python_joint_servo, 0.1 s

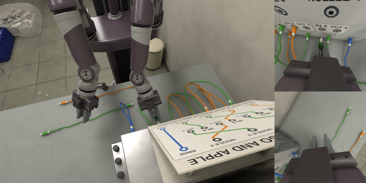R joints -5 33 2 114 107 -29 -61, 519 -254 1049, 37 -43 -83, -76 -65 0, 25. L joints -24 45 9 96 92 -25 -78, 577 58 981, 57 21 -80, 0 -97 -25, 14. Torso joints 780. Base. Camera 780 -62 1625, -48 9 -87, 25 97 -4
right.servo_j([-0.084, 0.571, 0.034, 1.990, 1.876, -0.499, -1.062])
right.gripper.move(0.025)
left.servo_j([-0.427, 0.793, 0.158, 1.676, 1.601, -0.440, -1.370])
left.gripper.move(0.014)
torso.move(0.780)
base.move(0.000, 0.000, 0.000)

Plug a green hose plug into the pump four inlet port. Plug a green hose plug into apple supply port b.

right.servo_j([-0.057, 0.602, 0.044, 1.959, 1.842, -0.506, -1.022])
left.servo_j([-0.411, 0.827, 0.143, 1.640, 1.610, -0.432, -1.399])
left.gripper.move(0.000)
